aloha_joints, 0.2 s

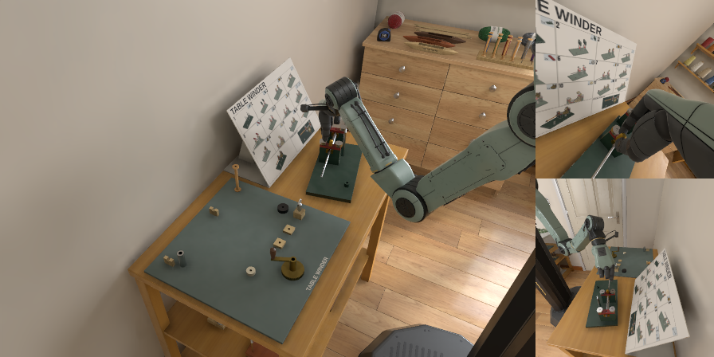R joints 30 22 107 -25 -97 32, 551 -362 166, 1 -3 -100, 30 -95 3, 1, tips 19 41 148, 22 66 150, 8 54 76, -13 52 68. Torso joints 673. Base. Camera 332 761 976, 26 -70 -66, -94 -34 -2
[0.532, 0.392, 1.861, -0.440, -1.700, 0.557, 0.01, 0.019, 0.041, 0.148, 0.022, 0.066, 0.150, 0.008, 0.054, 0.076, -0.013, 0.052, 0.068, 0.673, 0.000, 0.000, 0.000]

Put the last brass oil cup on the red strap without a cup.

[0.600, 0.463, 1.740, -0.472, -1.665, 0.611, 0.00, 0.022, 0.056, 0.144, 0.025, 0.052, 0.145, 0.008, 0.054, 0.076, -0.013, 0.052, 0.068, 0.673, 0.000, 0.000, 0.000]
